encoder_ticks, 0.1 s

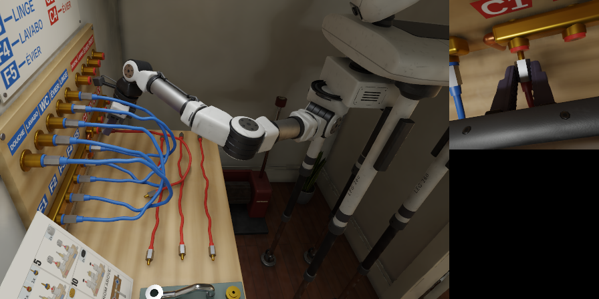R joints -35 95 81 81 -74 -80 -46, 926 -55 167, 46 0 -89, -1 -100 0, 18. Torso joints 643. Camera 737 754 709, -19 -78 -60, -98 15 12
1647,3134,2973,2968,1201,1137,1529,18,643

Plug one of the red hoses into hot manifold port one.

1662,3131,2974,2938,1205,1143,1544,0,643
